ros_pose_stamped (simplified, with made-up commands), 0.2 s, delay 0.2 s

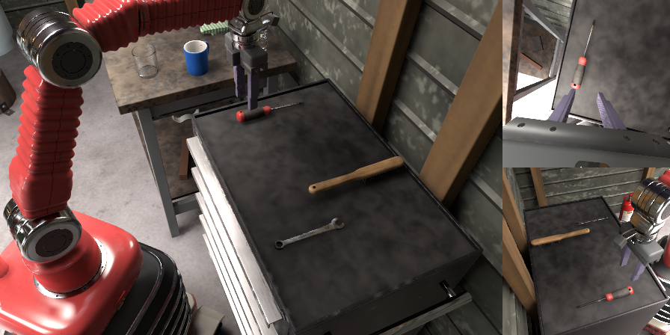R 526 -265 107, 0 0 -100, -60 -80 1, 54. Camera -273 -611 806, 61 26 -75, 38 -92 0
pose: {position: {x: 0.5257, y: -0.2650, z: 0.1074}, orientation: {x: 0.949, y: -0.315, z: -0.002, w: 0.002}}
gripper: {position: 0.0540}

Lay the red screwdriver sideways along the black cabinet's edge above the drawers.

pose: {position: {x: 0.5669, y: -0.2618, z: 0.0667}, orientation: {x: 0.917, y: -0.399, z: 0.005, w: 0.002}}
